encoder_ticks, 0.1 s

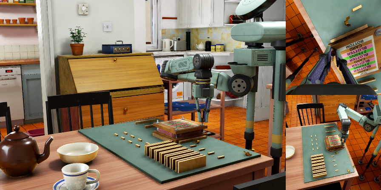R joints 33 98 -69 135 -69 99 -163, 481 186 849, 0 0 -100, 100 -3 0, 12. Torso joints 544. Base. Camera 946 1600 1199, -14 -98 -16, -99 15 -2
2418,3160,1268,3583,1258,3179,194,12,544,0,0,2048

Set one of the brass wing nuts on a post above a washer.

2419,3155,1258,3588,1248,3174,195,0,544,0,0,2048
